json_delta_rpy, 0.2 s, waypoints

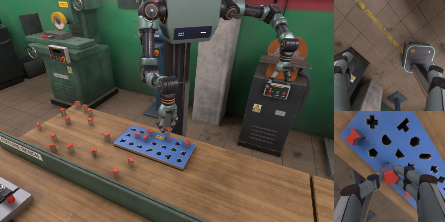R 478 -271 109, 0 -1 -100, 12 -99 1, 13, tips 0 -15 146, 12 15 147, -12 14 146. L 369 466 190, 0 0 -100, 0 -100 0, 126, tips 0 75 145, 12 -74 147, -12 -74 147. Base. Camera 1255 -548 730, -80 28 -53, 33 94 0

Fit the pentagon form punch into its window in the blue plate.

{"right": {"position": {"x": 17.7, "y": 42.0, "z": -12.7}, "rotation": {"roll": 0.0, "pitch": -0.4, "yaw": 1.5}, "grip": 0.00, "thumb": {"thumb_x": 0.0, "thumb_y": 10.7, "thumb_z": -4.0}, "index": {"index_x": 0.0, "index_y": -9.7, "index_z": -3.2}, "middle": {"middle_x": 0.0, "middle_y": -7.8, "middle_z": -2.8}}, "left": {"position": {"x": 0.0, "y": 0.3, "z": -0.2}}, "base": {"forward": -0.1, "left": -0.1, "turn_left": 0.0}}
